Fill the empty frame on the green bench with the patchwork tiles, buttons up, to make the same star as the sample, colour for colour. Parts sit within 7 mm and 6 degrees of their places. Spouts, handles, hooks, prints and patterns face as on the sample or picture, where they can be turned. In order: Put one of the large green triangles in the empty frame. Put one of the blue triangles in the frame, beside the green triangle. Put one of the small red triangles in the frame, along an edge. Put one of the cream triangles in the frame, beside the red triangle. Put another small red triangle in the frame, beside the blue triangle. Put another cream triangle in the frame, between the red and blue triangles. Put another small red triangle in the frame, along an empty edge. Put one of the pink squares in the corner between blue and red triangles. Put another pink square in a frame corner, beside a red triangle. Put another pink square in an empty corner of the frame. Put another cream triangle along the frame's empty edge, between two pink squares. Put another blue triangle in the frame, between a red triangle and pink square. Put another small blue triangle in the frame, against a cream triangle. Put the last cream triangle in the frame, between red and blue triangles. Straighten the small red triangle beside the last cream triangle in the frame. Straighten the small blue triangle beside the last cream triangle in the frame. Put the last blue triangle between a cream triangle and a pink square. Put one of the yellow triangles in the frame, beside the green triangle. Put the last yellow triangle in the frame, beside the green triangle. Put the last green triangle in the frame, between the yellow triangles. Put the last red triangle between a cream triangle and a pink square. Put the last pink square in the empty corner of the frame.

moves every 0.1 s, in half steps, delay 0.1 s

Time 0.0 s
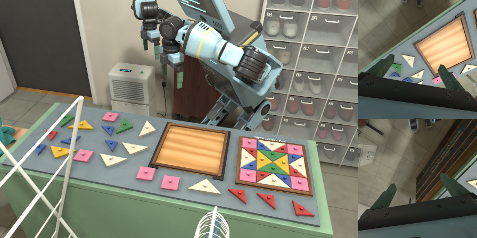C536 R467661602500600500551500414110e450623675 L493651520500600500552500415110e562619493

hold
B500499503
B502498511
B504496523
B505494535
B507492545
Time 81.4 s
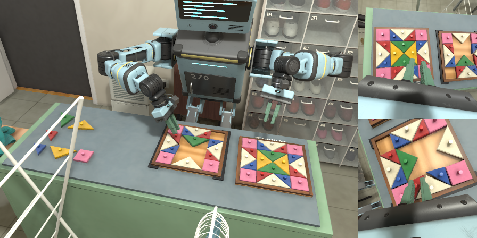C536 R499693490546587481460501408016e424653559 L584670476474583450411499546016e667641537

R488516427500498500500e538506466
R489520436500498500500 Le500500500
R491518455
R494516478
hold
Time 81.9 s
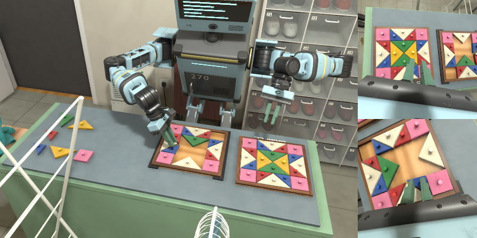C536 R496697476546587482462501408016e432656553 L584670476474583450411499546016e667641537

hold
R500500500
hold
R500504500500500500507
R503512500
R501518498
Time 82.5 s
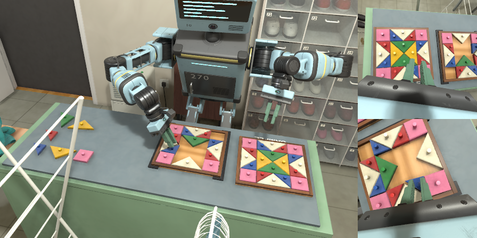C536 R496698476546587482461501408023e432656552 L584670476474583450411499546016e667641537

R500520500
R500516500
R500512500
R500506500
hold
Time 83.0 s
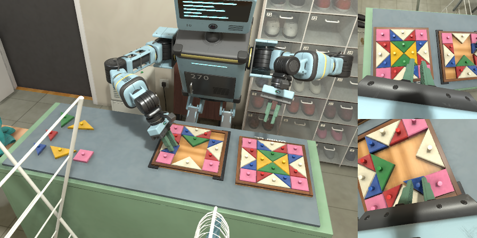C536 R496702476546587482461501408023e432658552 L584670476474583450411499546016e667641537

hold
R500500500500500500485
hold
hold
R500502500500500500497
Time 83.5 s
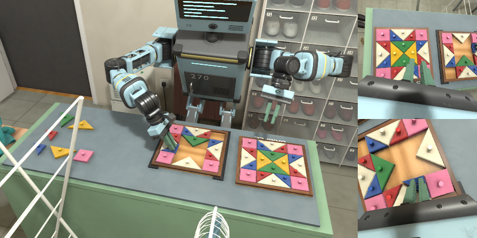C536 R496701476546587482461501408008e432658552 L584670476474583450411499546016e667641537

hold
hold
hold
hold
hold
R500504500500498500500
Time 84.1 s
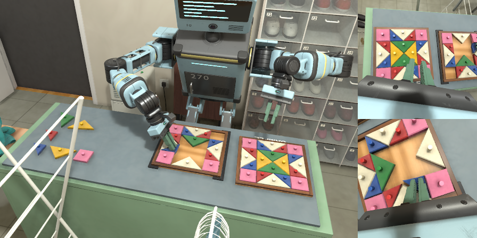C536 R496701476546587482462501408007e432658552 L584670476474583450411499546016e667641537

R497504500500496500500
R496504502500492500500
R495502504502488501500
R493502502500488503500
R493502502500490503500
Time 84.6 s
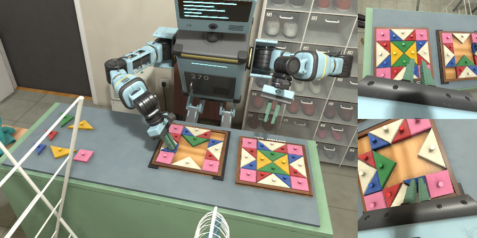C536 R496701477548587485469501405007e432659552 L584670476474583450411499546016e667641537

hold
R497502500500498500500
hold
hold
R498502499502500501509
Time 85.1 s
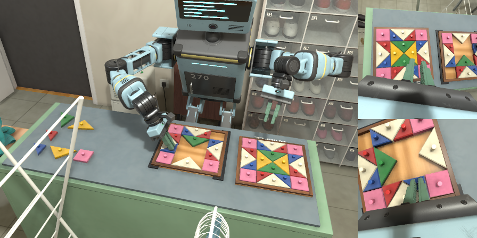C536 R495701477548587486471501404007e432659552 L584670476474583450411499546016e667641537

hold
hold
hold
R502498501
R502496501
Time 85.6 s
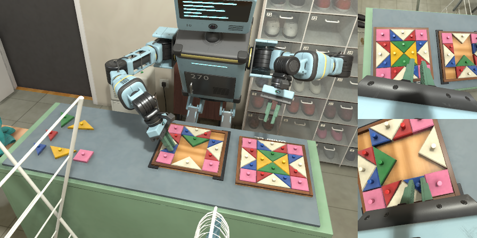C536 R495702477548587487471501404016e432659552 L584670476474583450411499546016e667641537

R500488500
R498476499
R496466499500502500500
R487462500498504499500
R464466500498512499500e477476520
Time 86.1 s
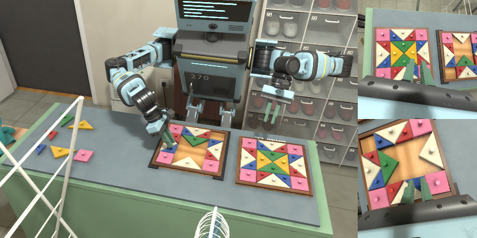C536 R494695477548587486470501405016e432656552 L584670476474583450411499546016e667641537

R434472500498522496500
R409482500499530494500
R389494500498536493500
R379498500495540494500
R373500501495542494500
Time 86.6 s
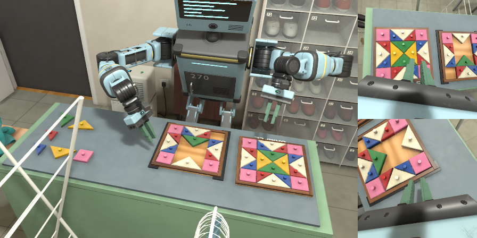C536 R469691477545584470444501417016e418655565 L584670476474583450411499546016e667641537

R375500502496542495500
R373500501495544496500e459500559
R373500501494544495500e464496556
R375500502494542495500
R372500502494542495500
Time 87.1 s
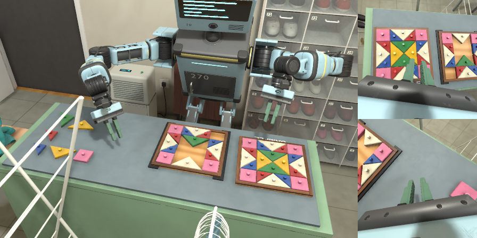C536 R435691477534580450416501445016e408655581 L584670476474583450411499546016e667641537

R375500502494542498500
R372500502493542500500
R375500502493542500500
R374500504491542498500
R375500502493542500500
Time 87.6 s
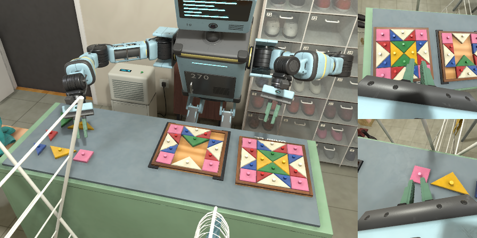C536 R401691478513575436402501482016e404657589 L584670476474583450411499546016e667641537

R374506504493542500500
R374514504492544501500e499500504
R381524504493542502500
R389524503493538502500
R412524503494530501500
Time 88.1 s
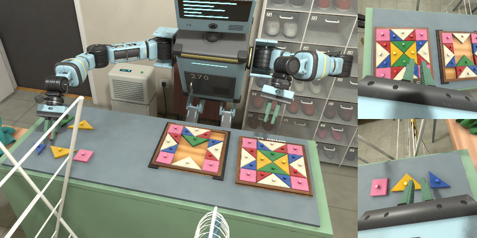C536 R369695479487571431402501520016e404659589 L584670476474583450411499546016e667641537

R440518502496520502500
R470512500498510503500
R488504499499504502500
hold
hold
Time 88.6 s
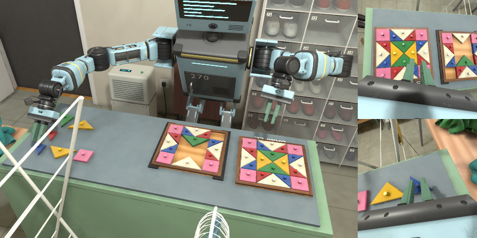C536 R360698479480570431404501529016e405660586 L584670476474583450411499546016e667641537

hold
R502508497500500500507
R504516495
R504522495500500497500
R502520497
R501514498500500500500
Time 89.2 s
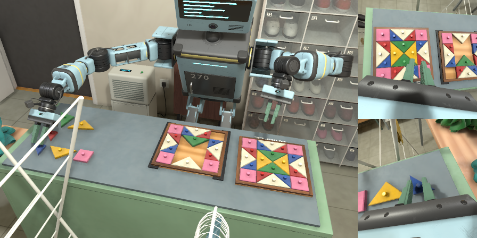C536 R361701478480570431404502529023e405662586 L584670476474583450411499546016e667641537

R500508500
R500504500
R500502500
hold
hold
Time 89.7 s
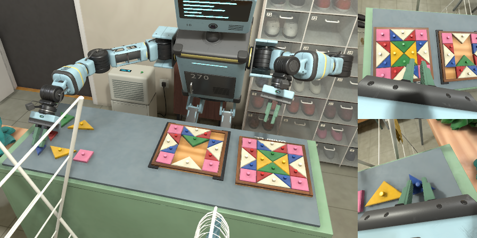C536 R361703478480570431404502529023e405662585 L584670476474583450411499546016e667641537

R500500500500500500484
hold
hold
hold
hold
R500500500500500500497
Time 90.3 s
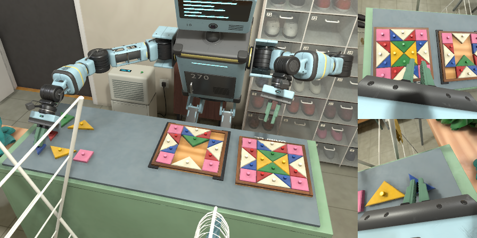C536 R361702478480570431404502529008e405662586 L584670476474583450411499546016e667641537

R500496500
R498482499
R501466498
R510456497
R522454497
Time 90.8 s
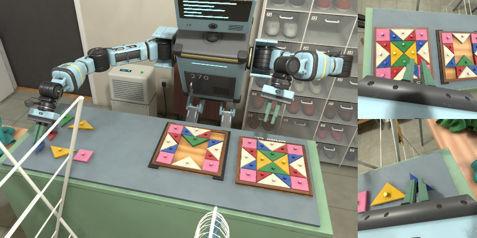C536 R361696478480570431404502529007e405660586 L584670476474583450411499546016e667641537

R548462494
R576472490
R601484487e493480515
R618494485e497482510
R625500485e501490498
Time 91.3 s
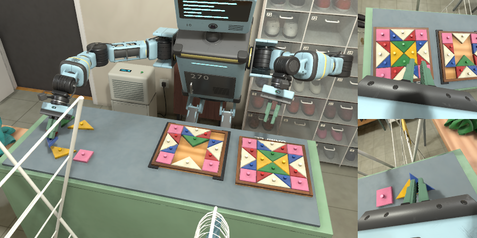C536 R383690476480570431404501529007e404655590 L584670476474583450411499546016e667641537

R625502485e505492491
R625500485e510492477
R626500484e514492468
R625500482e518490463
R623500484498500499500e521488456
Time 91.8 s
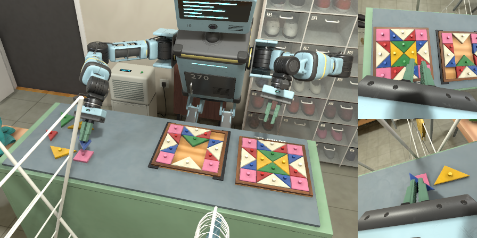C536 R416690472480570431404501530007e407653583 L584670476474583450411499546016e666641537

R625500485
R625500485
R623500484
R623500484e546488437
R625500485e554486436
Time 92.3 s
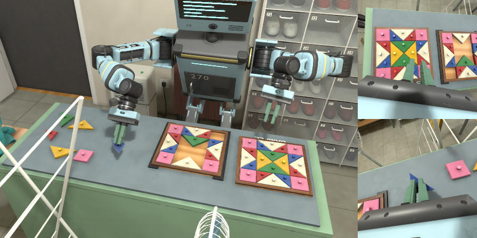C536 R449690467480570431405502530007e416651568 L584670476474583450411499546016e667641537

R625500485e560488435
R625500485e567492436
R625498485e574492436
R624500487e582494439
R625502485e587496443
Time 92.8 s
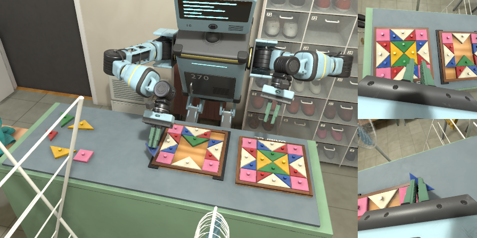C536 R483690463480570431405501530007e435648551 L584670476474583450411499546016e666641537

R622508486e592500450
R621510484
R614512487
R600512488
R572510492
